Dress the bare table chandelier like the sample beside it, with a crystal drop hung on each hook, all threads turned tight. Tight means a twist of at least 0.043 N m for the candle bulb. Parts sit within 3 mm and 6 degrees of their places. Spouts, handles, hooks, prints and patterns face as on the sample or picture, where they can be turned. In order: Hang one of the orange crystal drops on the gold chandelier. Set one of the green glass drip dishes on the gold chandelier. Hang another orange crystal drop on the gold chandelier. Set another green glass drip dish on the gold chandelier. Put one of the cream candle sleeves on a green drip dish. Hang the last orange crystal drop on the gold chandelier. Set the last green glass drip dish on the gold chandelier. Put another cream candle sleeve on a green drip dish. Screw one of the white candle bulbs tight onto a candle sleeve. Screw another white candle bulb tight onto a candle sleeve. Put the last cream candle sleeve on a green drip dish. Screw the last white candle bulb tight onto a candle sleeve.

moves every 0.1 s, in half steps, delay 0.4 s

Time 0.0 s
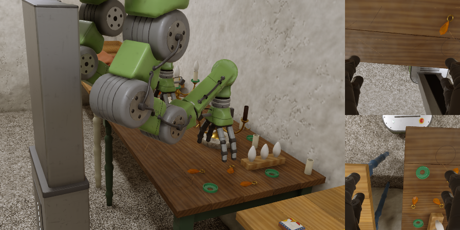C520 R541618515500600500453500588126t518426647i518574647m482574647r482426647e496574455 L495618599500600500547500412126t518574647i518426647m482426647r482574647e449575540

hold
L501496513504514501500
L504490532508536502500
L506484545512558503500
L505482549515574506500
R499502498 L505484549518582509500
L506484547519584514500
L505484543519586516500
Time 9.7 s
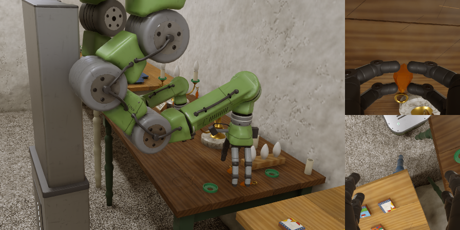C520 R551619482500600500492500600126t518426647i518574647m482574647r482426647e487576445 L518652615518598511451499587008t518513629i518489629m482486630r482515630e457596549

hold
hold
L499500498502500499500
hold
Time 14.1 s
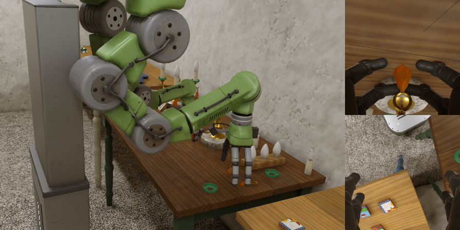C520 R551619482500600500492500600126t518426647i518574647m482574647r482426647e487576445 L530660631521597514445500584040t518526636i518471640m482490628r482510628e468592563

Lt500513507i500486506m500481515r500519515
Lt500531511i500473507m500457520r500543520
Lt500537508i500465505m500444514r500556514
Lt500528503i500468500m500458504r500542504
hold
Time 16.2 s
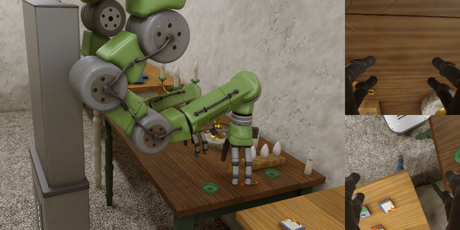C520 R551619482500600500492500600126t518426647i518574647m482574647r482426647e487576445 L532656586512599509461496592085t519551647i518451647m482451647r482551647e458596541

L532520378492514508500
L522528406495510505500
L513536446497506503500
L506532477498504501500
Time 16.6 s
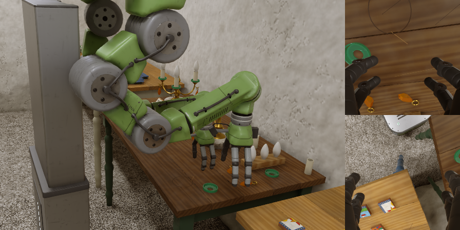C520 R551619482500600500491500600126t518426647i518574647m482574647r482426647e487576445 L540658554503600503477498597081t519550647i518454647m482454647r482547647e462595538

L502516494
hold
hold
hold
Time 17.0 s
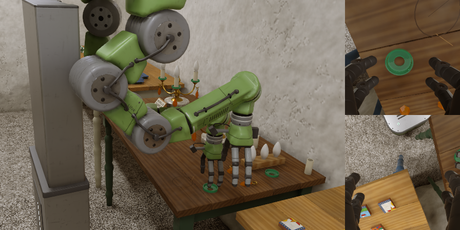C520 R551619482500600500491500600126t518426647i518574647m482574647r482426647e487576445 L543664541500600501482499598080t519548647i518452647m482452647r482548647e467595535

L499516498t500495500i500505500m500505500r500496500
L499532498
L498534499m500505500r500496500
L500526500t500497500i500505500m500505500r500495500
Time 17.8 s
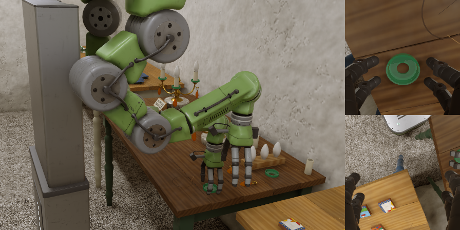C520 R551619482500600500492500600126t518426647i518574647m482574647r482426647e487576445 L543670541500600500483500598071t519544647i518457647m482457647r482544647e467596535

Lt500495500i500505500m500505500r500495500
Lt500495500i500505500m500505500r500495500
Lt500495500i500505500m500505500r500495500
Lt500495500i500505500m500505500r500495500
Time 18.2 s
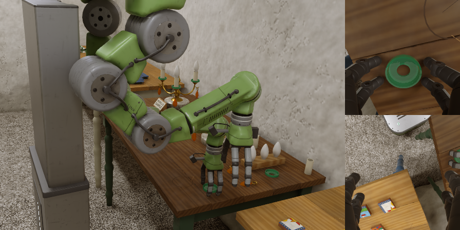C520 R551619482500600500492500600126t518426647i518574647m482574647r482426647e487576445 L543671541500600500483500598062t519539647i518461647m482462647r482539647e467596535

Lt500494500i500505500m500505500r500495500
Lt500494500i500505500m500505500r500495500
Lt500499500i500505500m500501500r500494500
Li500505500r500494500
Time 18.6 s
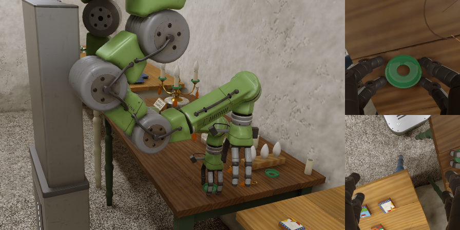C520 R551619482500600500492500600126t518426647i518574647m482574647r482426647e487576445 L543671541500600500483500598052t519532647i518465647m482468647r482534647e467596535

Li500505500r500499500
Lt500496499i500503499m500504499r500497499
Lt500491498i500509498m500510498r500490498
Lt500487497i500515496m500517496r500483495
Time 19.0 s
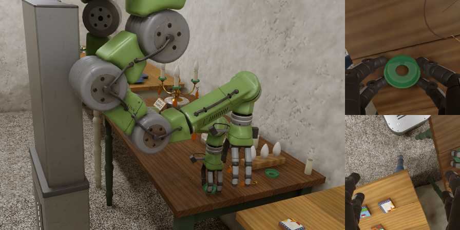C520 R551619482500600500491500600126t518426647i518574647m482574647r482426647e487576445 L543671541500600500483500598043t519529647i518470647m482469647r482530647e467596535

Lt500487496i500517495m500519495r500481494
Li500518495r500483495
hold
L498500501
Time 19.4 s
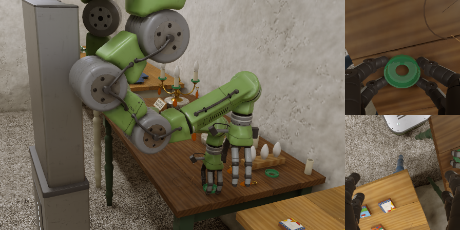C520 R551619482500600500491500600126t518426647i518574647m482574647r482426647e487576445 L543671541500600500483500598040t519528647i518471646m482470647r482529647e467596535

L498490501
L499478504500498500500
L501460519500496500500
L499446539500492500500
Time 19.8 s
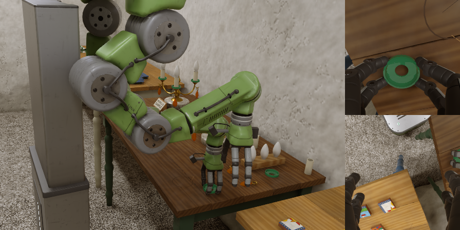C520 R551619482500600500492500600126t518426647i518574647m482574647r482426647e487576445 L543672541500600500483500598039t519526646i518471646m482470646r482527646e467596535

L498434566500488500500
L497428586500484500500e507490521
L495420592500480500500e514488525
L496416590499478502500
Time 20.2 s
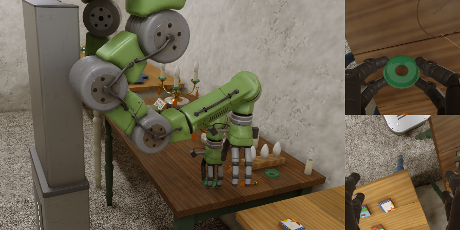C520 R551619482500600500491500600126t518426647i518574647m482574647r482426647e487576445 L543663545500600500479500598039t519526646i518471646m482470646r482527646e466595536

L497410586499476502500
L497410584500474500500
L497412586502474501500
L493414592501472502500
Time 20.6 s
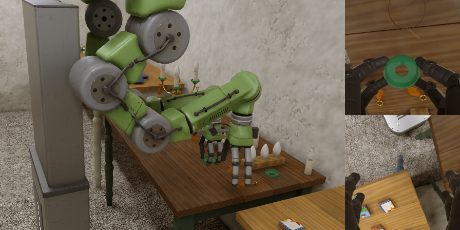C520 R551619482500600500492500600126t518426647i518574647m482574647r482426647e487576445 L542646564501600499466501594039t519526646i518471646m482470646r482527646e469591542

L492422595499472502500
L493430602500474500500
L490444609502474501500
L489456615502474501500
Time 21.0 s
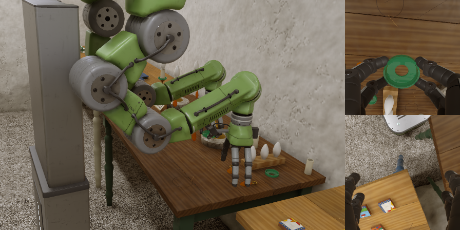C520 R551619482500600500492500600126t518426647i518574647m482574647r482426647e487576445 L541627583500600499448501585039t519526646i518471646m482470646r482527646e474583550

L488466617502478501500
Re500498500 L486476619502480501500e525470573
L485488612502482501500
L483500597502486499500
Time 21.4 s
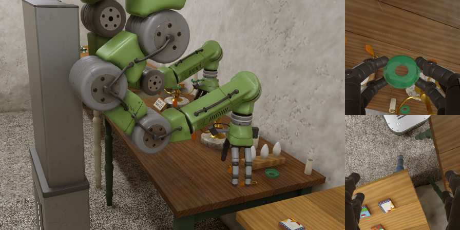C520 R551619482500600500491500600126t518426647i518574647m482574647r482426647e487576445 L539614607500600499432501573039t519526646i518471646m482470646r482527646e481573562

L489516563502490499500
L494528528
L498522508502498499500
hold
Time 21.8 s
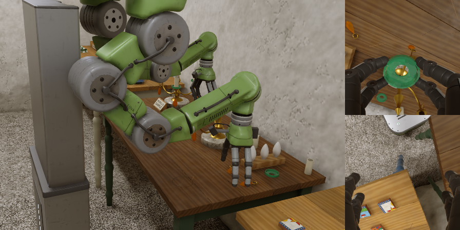C520 R551619482500600500491500600126t518426647i518574647m482574647r482426647e487575445 L536611631500600499423501563039t519526646i518471646m482470646r482527646e485566577

hold
hold
hold
hold
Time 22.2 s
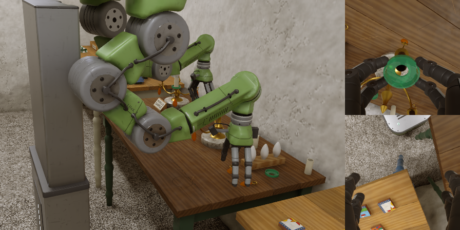C520 R551619482500600500491500600126t518426647i518574647m482574647r482426647e487575445 L536615635500600500421501561039t519526646i518471646m482470646r482527646e485567579

L497500495
hold
L499500498
hold
hold
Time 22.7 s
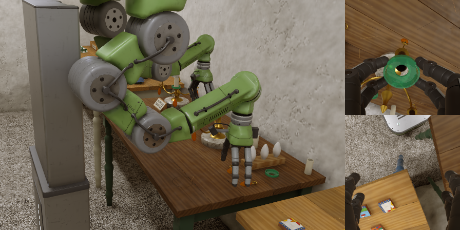C520 R551619482500600500491500600126t518426647i518574647m482574647r482426647e487575445 L536615635500600500421500561039t519526646i518471646m482470646r482527646e485567579

L498508499
L498518499
L498520499
L498520499
L498530499
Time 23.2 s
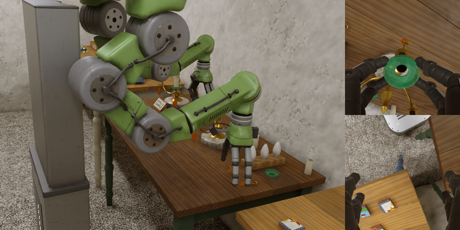C520 R551619482500600500491500600126t518426647i518574647m482574647r482426647e487575445 L536616635500600500421500561039t519526646i518471646m482470646r482527646e485568579

L499546498
L498556499
L498562499
L499548498
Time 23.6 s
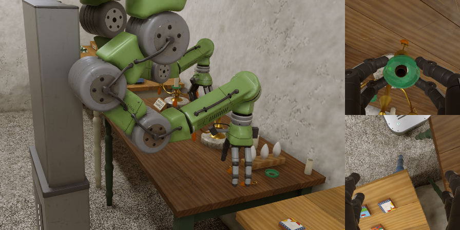C520 R551619482500600500491500600126t518426647i518574647m482574647r482426647e487575445 L536622635500600500421500561039t519526646i518471646m482470646r482527646e484570579

L499530498t499490497i501518495m501519495r501484496
L499514498
hold
hold
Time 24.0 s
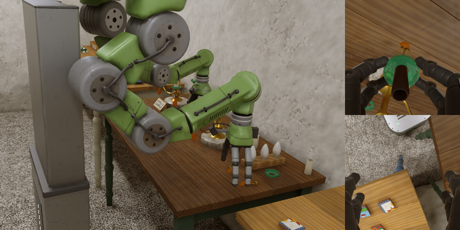C520 R551619482500600500492500600126t518426647i518574647m482574647r482426647e487575445 L536633635500600500421500561039t519526646i518471646m482470646r482527646e484574578

hold
hold
hold
hold
hold
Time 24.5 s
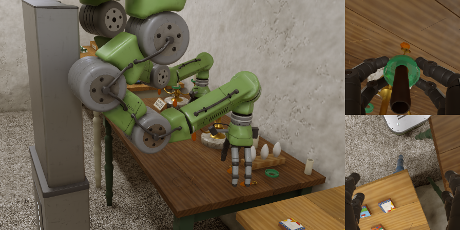C520 R551619482500600500491500600126t518426647i518574647m482574647r482426647e487575445 L536634635501600500421500561039t519527646i518472646m482470646r482527646e484574578

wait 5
L500500500500500500500
hold
hold
hold
R522502517t500501500i500499500m500499500r500501500 L497502497t500490498i501515496m501517496r501485497
R552504537t500507500i500494500m500494500r500506500 L497504497498502499500t500495499i500507499m500508499r500493499
R581504552t500512500i500488500m500488500r500512500 Lt500501500i500499500m500499500r500500499
R598504550500502500500t500511500i500489500m500489500r500511500 L498504499r500501500
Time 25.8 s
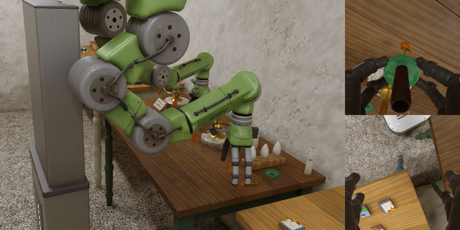C520 R552620483500600500492500600126t518426647i518574647m482574647r482426647e487575445 L536634635501600500421500561039t519527646i518472646m482470646r482528646e484574578

R595502501t500509499i500489499m500489499r500511499 L498496499t500502500i500499500m500498500r500502500
R581502441t500506500i500489500m500489500r500511500 L498484499t500502500i500498500m500498500r500502500
R559502398501502496500t500505500i500489500m500489500r500511500 L497464497t500504500i500497500m500497500r500504500
R542502377501502496500t500505500i500488500m500488500r500512500 L495446496t500510500i500490500m500491500r500509500
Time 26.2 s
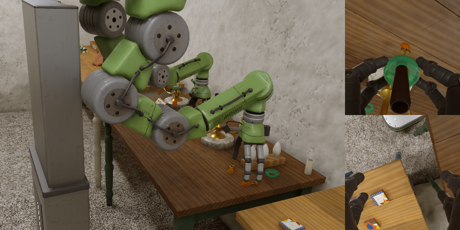C520 R567620492499600500492500600110t518437647i518563647m482563647r482437647e503576454 L536634635501600499422501562042t519528646i518470646m482468647r482529646e484574578

R530506369501502498500t500507500i500489497m500489497r500511497 L491422495i500491500m500493500r500509500
R526510370t500508500i500489493m500489493r500511493 L479408492499496502500t500507500i500494500
R517514370498502499500t500508500i500487486m500487486r500513486 L443424480499492502500
R508516367498504499500t500509497i500488486m500488486r500512486 L405458467499488502500
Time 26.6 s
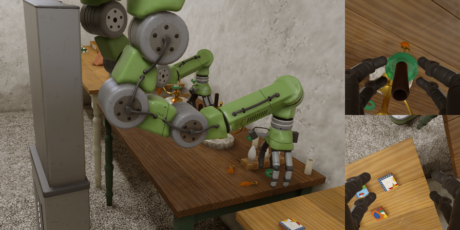C520 R581621474499600500493499600089t518445647i518550647m482550647r482450647e510575452 L535627635501600500422501562051t519533647i518466646m482465647r482533647e484572578

R493518367t500509494i500489491m500489491r500511491 L388504461499486502500
R483520369498502499500t500509490i500490496m500490496r500510496 L390542461498484501500
R473520372498502499500t500511487i500497499m500497499r500503499 L404564465498486501500
R466518374498502499500t500511490i500495500m500495500r500505500e487496478 L421568472499488502500
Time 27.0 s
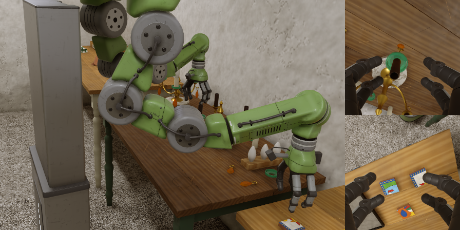C520 R586623446499600501495499600062t518455646i518533634m482533634r482467634e510575446 L524612631501600500418500558063t519540647i518461646m482460647r482540646e476570573

R458516376498502499500t500509494i500497500m500497500e486498477 L441556480499492502500
R449512378498502499500t500508498e487502478 L462538487
R442508380t500504498i500491497m500491497r500509497 L481520493498498501500
R433506390496502501500t500502500i500499500m500499500r500501500
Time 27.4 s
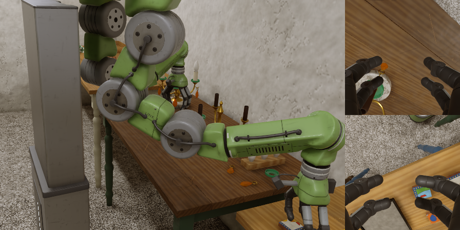C520 R581627418500600501497499600041t518469633i518526631m482526631r482474631e509575441 L504623624501600500413500549063t519540647i518461646m482460647r482540646e462581562

R415504426t500502499i500496498m500496498r500504498
R400500472498502501500t500501500i500504501m500504501r500496501
R399496522t500501500
R406494553500502500500
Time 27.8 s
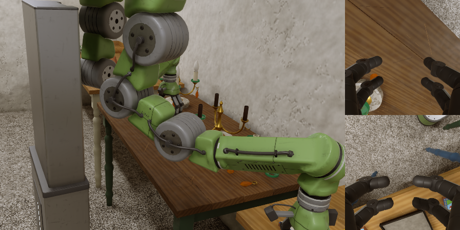C520 R569629393500600501498499600027t518476630i518519629m482519629r482481630e506575436 L499628622500600499412500547063t519540647i518461646m482460647r482540646e459584559

R429496553
R454500539
R478502521
hold
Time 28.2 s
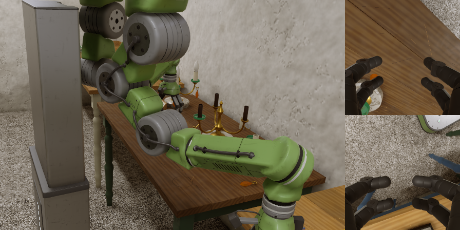C520 R549628395501600500499500600029t518477630i518522630m482522630r482478630e492575446 L499628622500600499412500547063t519540647i518461646m482460647r482540646e459584559

hold
hold
hold
hold
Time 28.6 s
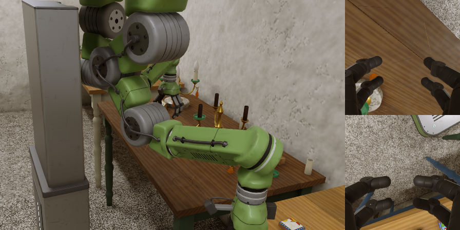C520 R543628400501600500499500600030t518477630i518523630m482523630r482477630e486575451 L499628622500600499412500547063t519540647i518461646m482460647r482540646e459584559

R498502499
L500500500
R498502499
hold
hold
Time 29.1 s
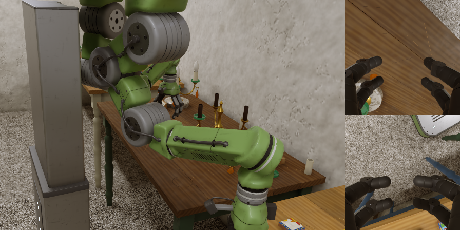C520 R543628400500600500499500600030t518477630i518523630m482523630r482477630e486575451 L499628622500600499412500547063t519540647i518461646m482460647r482540646e459584559

B498502501
B492509503
B483520506
B474530509
L488502505501500498500 B467537512
B463542514
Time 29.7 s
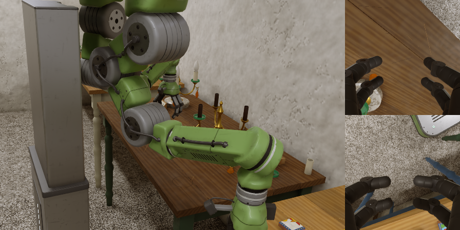C520 R542628401500600500499500600030t518477630i518523630m482523630r482477630e484575452 L497628623499600499412500547063t519540647i518461646m482460647r482540646e457584560

B460546514
B459547514
B461544514
L498500499 B464540513
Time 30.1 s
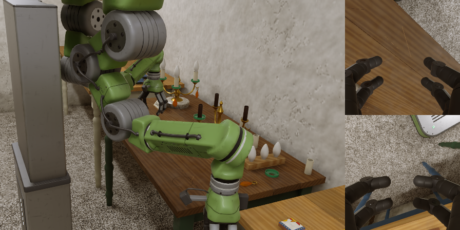C520 R525628411500600500496500600030t518477630i518523630m482523630r482477630e466575460 L472628632500600500410500544063t519540647i518461646m482460647r482540646e436584567

B470534511
B477526509
B486516506
B495508502
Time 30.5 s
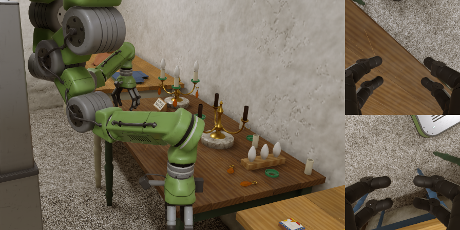C520 R503628424500600500491500600030t518477630i518523630m482523630r482477630e443575470 L441628642500600500408500540063t519540647i518461646m482460647r482540646e408584575

B504507502
B514516507
B523529512
B529539515
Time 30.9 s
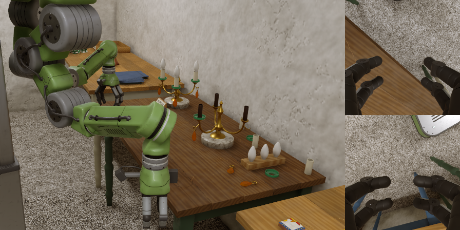C520 R493627428501600500490500599030t518477630i518523630m482523630r482477630e433575473 L428628645501600500408501538063t519540647i518461646m482460647r482540646e396584578

B533545517
B535547518
B534545517
B530539515
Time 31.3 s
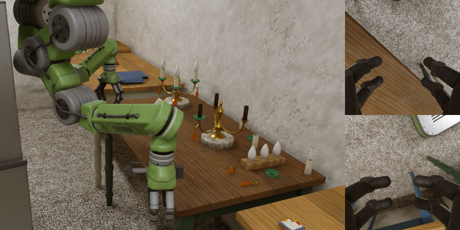C520 R498628444500600501487499599030t518477630i518523630m482523630r482477630e435575489 L426628659500600500407500536063t519540647i518461646m482460647r482540646e395584592

B523530512
B515520508
B506508504
B505502502
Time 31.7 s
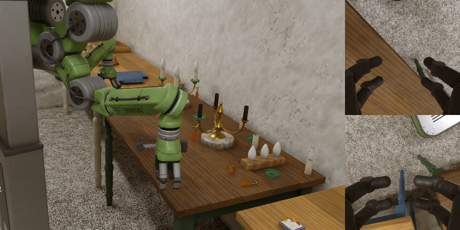C520 R502628478500600500481500598030t518477630i518523630m482523630r482477630e436575515 L418629689500600499405500530063t519540647i518461646m482460647r482540646e391584616

B510501502
B519503503
B528504504
B536506505
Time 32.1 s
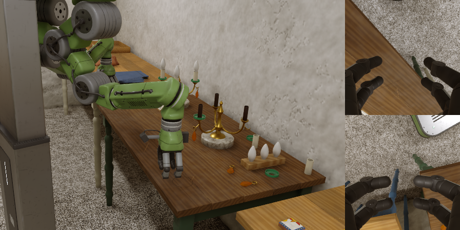C520 R503628484500600500480500598030t518477630i518523630m482523630r482477630e437575523 L416628693500600500404500529063t519540647i518461646m482460647r482540646e390584623

B542507506
B547508507
B550508508
B554509509
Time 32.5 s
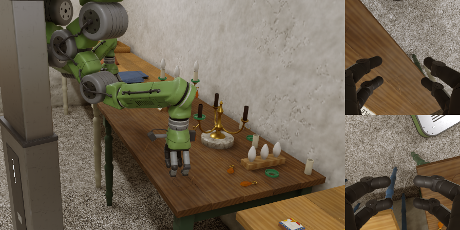C520 R512628495500600500479500598030t518477630i518523630m482523630r482477630e445575531 L423628704500600500404500528063t519540647i518461646m482460647r482540646e397584631

B557509509
B558509509
B558510509
B557510509
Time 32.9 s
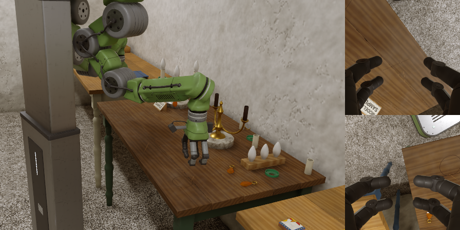C520 R529628515500600501476500597030t518477630i518523630m482523630r482477630e460575549 L434628721500600500403500525063t519540647i518461646m482460647r482540646e409584648

B555509509
B552508509
B548508508
B542507506
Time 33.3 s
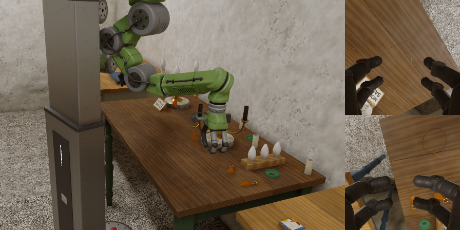C520 R544628536500600500474500596030t518477630i518523630m482523630r482477630e476575570 L445628739500600500403500523063t519540647i518461646m482460647r482540646e423584668

B536506505
R497500495500500500500 B529504505
B522503504
B514502502
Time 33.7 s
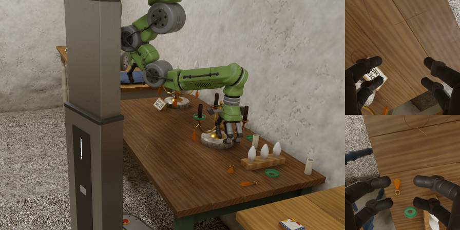C520 R559628556500600500471500596030t518477630i518523630m482523630r482477630e490575588 L454628757500600499402500521063t519540647i518461646m482460647r482540646e434584685

R497502497
hold
hold
hold
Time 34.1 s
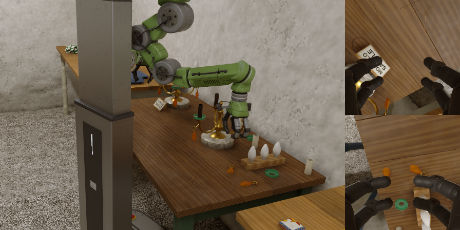C520 R566628565500600500470500596030t518477630i518523630m482523630r482477630e496575597 L459628765500600499402500520063t519540647i518461646m482460647r482540646e439584693

hold
hold
R508522492
R517546482
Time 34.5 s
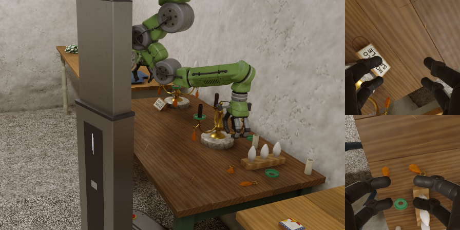C520 R565628565500600500470500596030t518477630i518523630m482523630r482477630e496575597 L458628765500600500402500520063t519540647i518461646m482460647r482540646e439584693

R528574473
R535594464
R540604459
R540606461
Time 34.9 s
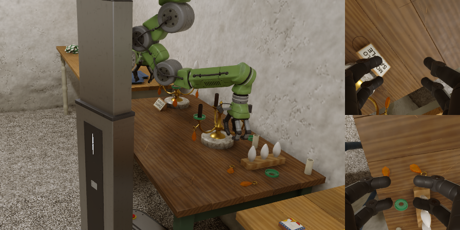C520 R568635563500600500470500595030t518477630i518523630m482523630r482477630e498577596 L458628765500600500402500520063t519540647i518461646m482460647r482540646e440584693

R534600468
R523588475
R513566485
R504544495
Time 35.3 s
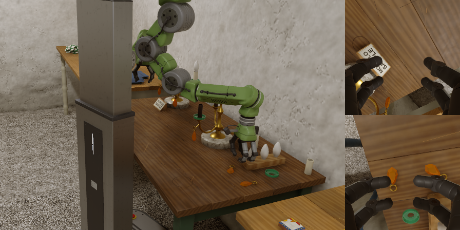C520 R575654556499600501470499595030t518477630i518523630m482523630r482477630e508586591 L459628765500600500402500520063t519540647i518461646m482460647r482540646e440584693

R500522500
hold
R498502499
hold
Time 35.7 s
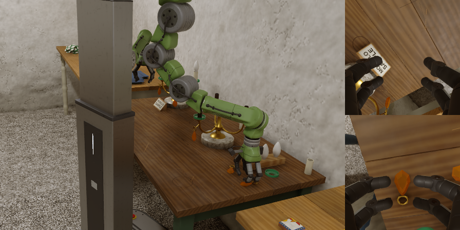C520 R579669552499600501470499596030t518477630i518523630m482523630r482477630e514590588 L459628765500600500402500520063t519540647i518461646m482460647r482540646e440584693

R500504500e502488499 Le501490498
R501518498
R499532498
R496532499
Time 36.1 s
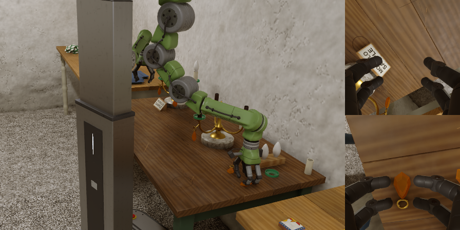C520 R579670552500600500470500596030t518477630i518523630m482523630r482477630e513590588 L459628765500600500402500520063t519540647i518461646m482460647r482540646e440584693

R498520499499500498500
R498512499
hold
Ri500500501
